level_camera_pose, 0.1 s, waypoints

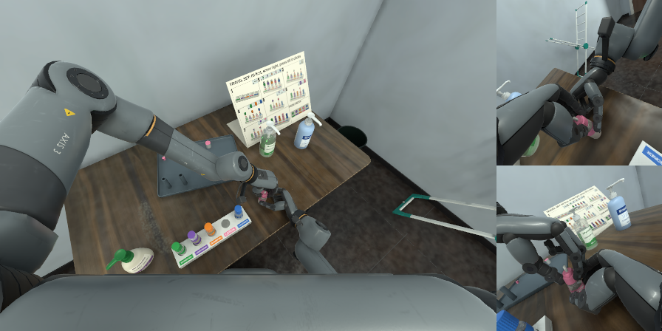R 60 689 301, -89 40 24, 26 -1 97, 21, tips 17 27 123, 25 65 125, 6 65 125, -13 42 57. L 58 651 300, -3 100 0, -98 -3 -22, 15, tips 16 -31 123, 25 -63 125, 6 -63 125, -13 -41 58. Base. Head 0 57. Camera 729, 0 84 55, 100 0 0
R515672325411540524526499597021t500500500i500500500m500500500r500500500 L514663325497600500402497478015t500500500i500500500m500500500r500500500 B500500500 E500500

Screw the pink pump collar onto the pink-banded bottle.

R515673325411540524525499597006t507548474i498474489m500475488 L514663325497600500401497514000t507457475i498526488m500525487 E496497
